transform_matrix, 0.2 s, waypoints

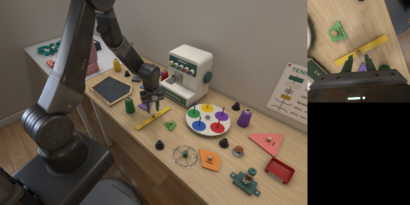R 482 -119 68, 0 0 -100, -74 67 0, 36. Base. Camera -74 -506 709, 62 42 -66, 52 -85 -5
matrix: -0.671 -0.741 0.003 0.482 -0.741 0.671 -0.001 -0.119 -0.001 -0.003 -1.000 0.068; gripper: 0.036
base: 0.000 0.000 0.000

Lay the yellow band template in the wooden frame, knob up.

matrix: -0.672 -0.741 0.003 0.483 -0.741 0.672 -0.001 -0.118 -0.001 -0.003 -1.000 0.048
